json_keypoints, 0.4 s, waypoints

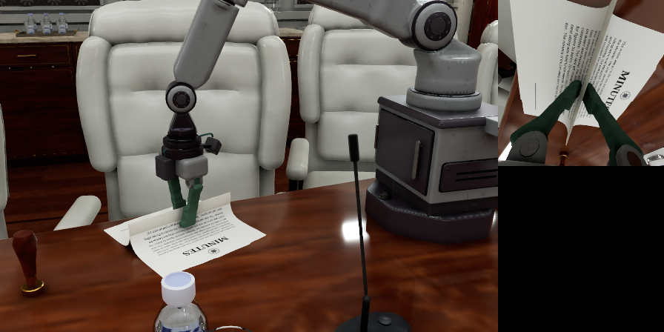R 460 -44 28, 2 -1 -100, -44 90 -1, 2. Camera 537 728 399, -23 -91 -34, -97 24 0
{"arm": {"points": [457.9, -43.3, 148.3, 464.6, -53.7, 28.5, 455.0, -34.4, 28.2]}}

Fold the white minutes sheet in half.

{"arm": {"points": [467.4, -31.4, 201.2, 476.4, -55.1, 83.5, 469.1, -36.5, 80.9]}}
